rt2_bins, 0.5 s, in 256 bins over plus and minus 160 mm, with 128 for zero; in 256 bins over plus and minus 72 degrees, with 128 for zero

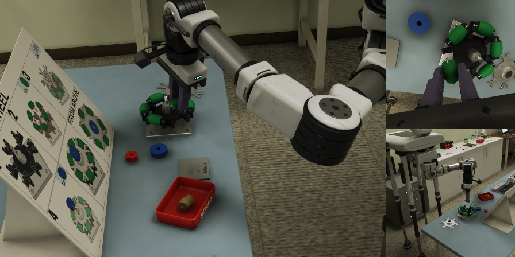R 672 -33 95, 12 -20 -97, 53 -82 24, 22. Base. Camera 644 1114 810, 0 -82 -57, -100 4 -6

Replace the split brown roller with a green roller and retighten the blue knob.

0 129 124 109 128 128 124 254 128 128 128
